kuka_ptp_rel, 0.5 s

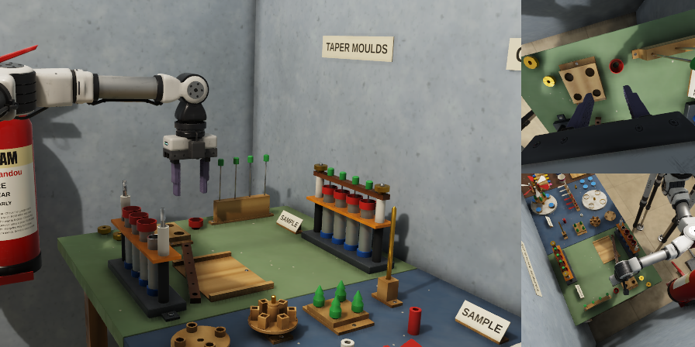R joints -40 96 93 77 83 89 85, 844 16 906, -1 0 -100, 85 -53 -1, 54. Torso joints 616. Base. Camera -181 -710 1237, 86 46 -23, 48 -88 3

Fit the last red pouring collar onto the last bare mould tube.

PTP_REL {A1 3.99, A2 -3.56, A3 2.34, A4 -9.11, A5 2.08, A6 -2.53, A7 5.11}
